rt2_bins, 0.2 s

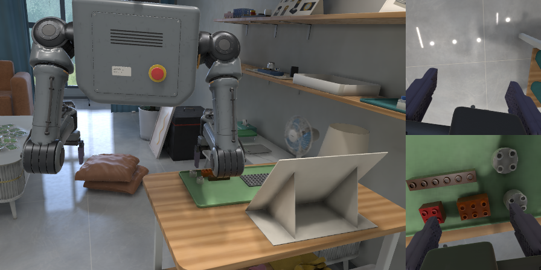R 274 -272 59, 0 0 -100, -23 97 0, 94. L 249 302 67, 0 0 -100, 0 -100 0, 94. Base. Camera -943 -84 591, 94 -12 -31, -10 -99 8

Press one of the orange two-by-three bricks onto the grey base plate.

0 128 128 126 128 128 128 0 128 128 126 128 128 128 0 128 128 128
